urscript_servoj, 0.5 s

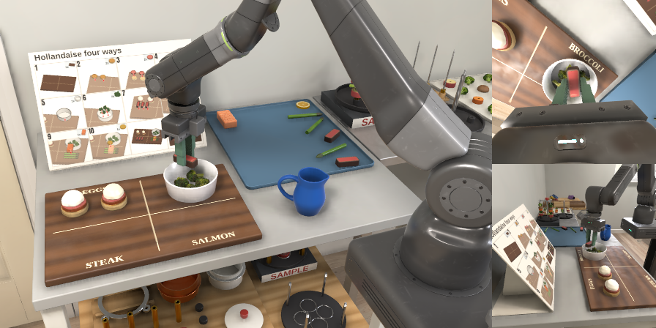R joints -43 54 72 0 53 2, 536 353 96, 2 1 -100, 66 -76 1, 23. Torso joints 517. Base. Camera -384 551 696, 78 -30 -55, -34 -94 3
servoj([-0.7514, 0.9419, 1.2517, -0.0086, 0.9250, 0.0420])
rq_move(201)
set_torso([0.517])
set_base([0.000, 0.000, 0.0000])

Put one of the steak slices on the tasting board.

servoj([-0.9487, 0.9543, 1.2268, -0.0181, 0.9378, 0.6135])
rq_move(203)
set_base([0.000, 0.000, -0.0001])
